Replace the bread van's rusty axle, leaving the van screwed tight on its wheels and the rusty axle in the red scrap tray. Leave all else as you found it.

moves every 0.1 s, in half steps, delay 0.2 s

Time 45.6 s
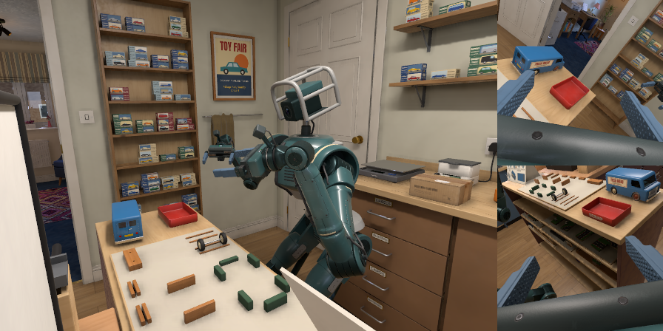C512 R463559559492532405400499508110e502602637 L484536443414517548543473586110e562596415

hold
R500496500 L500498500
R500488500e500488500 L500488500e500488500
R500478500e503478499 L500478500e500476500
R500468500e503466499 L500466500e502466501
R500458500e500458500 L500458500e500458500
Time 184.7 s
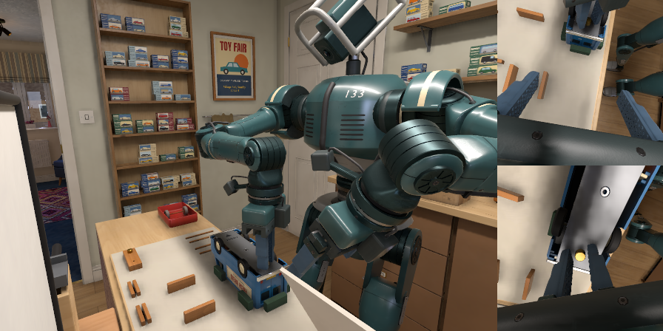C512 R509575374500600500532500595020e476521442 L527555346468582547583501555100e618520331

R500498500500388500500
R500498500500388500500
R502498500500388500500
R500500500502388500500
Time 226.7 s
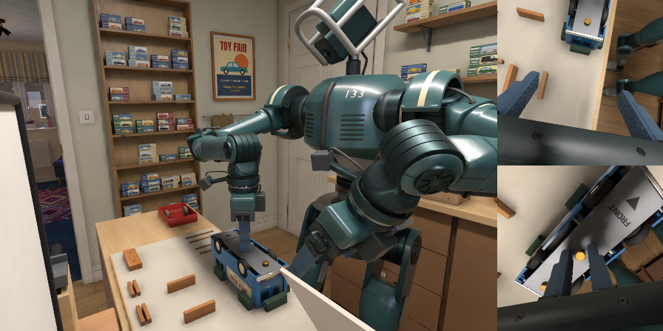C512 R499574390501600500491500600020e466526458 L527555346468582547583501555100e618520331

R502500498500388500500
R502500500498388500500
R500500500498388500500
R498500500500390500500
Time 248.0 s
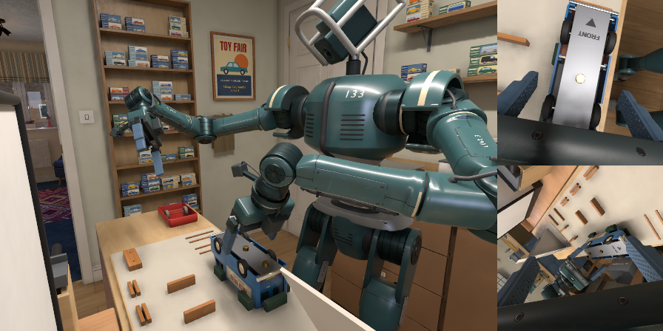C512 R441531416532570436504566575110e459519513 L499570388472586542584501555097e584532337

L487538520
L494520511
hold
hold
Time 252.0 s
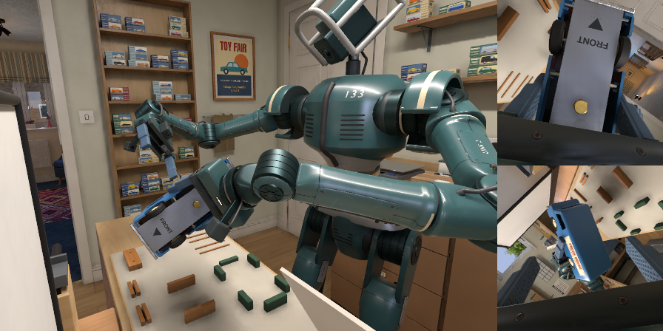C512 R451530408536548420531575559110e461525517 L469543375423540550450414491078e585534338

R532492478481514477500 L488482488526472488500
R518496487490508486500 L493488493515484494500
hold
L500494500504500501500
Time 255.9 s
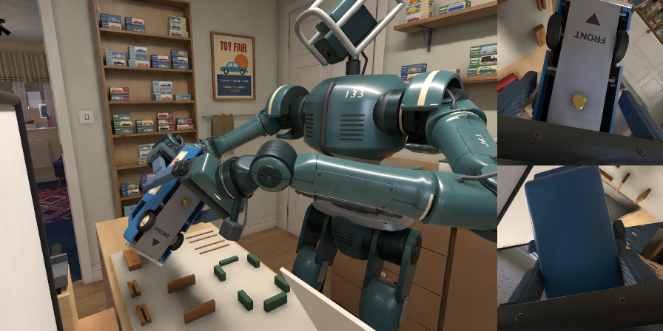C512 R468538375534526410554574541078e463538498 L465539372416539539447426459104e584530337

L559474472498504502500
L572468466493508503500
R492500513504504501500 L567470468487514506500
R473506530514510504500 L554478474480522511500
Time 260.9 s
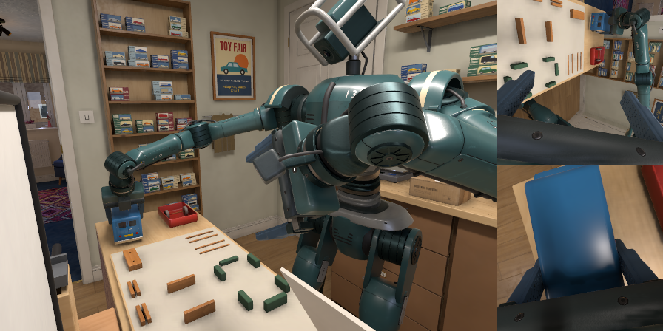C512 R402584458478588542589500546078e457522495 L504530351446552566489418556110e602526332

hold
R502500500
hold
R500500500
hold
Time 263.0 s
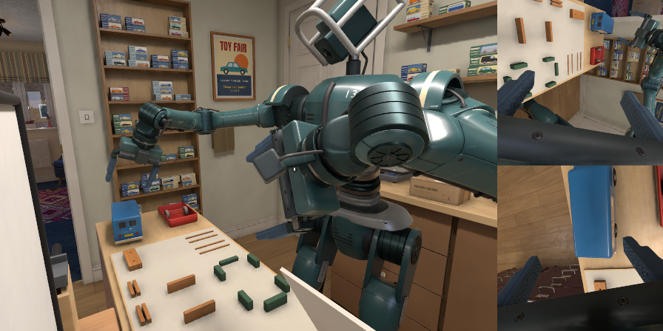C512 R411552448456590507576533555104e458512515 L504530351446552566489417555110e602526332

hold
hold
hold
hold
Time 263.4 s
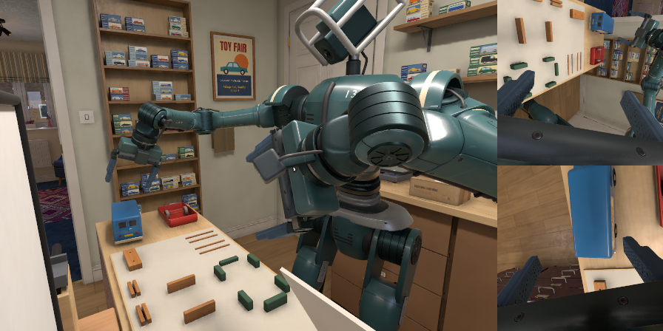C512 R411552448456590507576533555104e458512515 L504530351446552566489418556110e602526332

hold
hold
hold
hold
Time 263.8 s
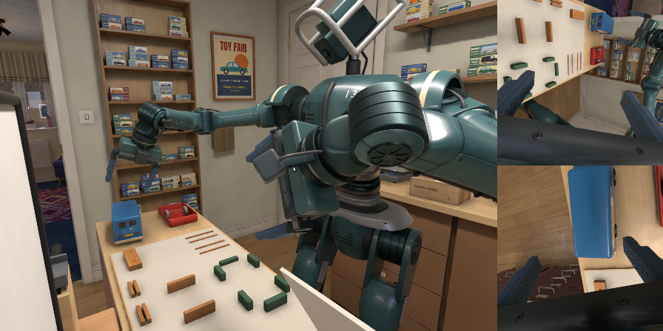C512 R411552448456590507576533555104e458512515 L504530351446552566489418556110e602526332

done
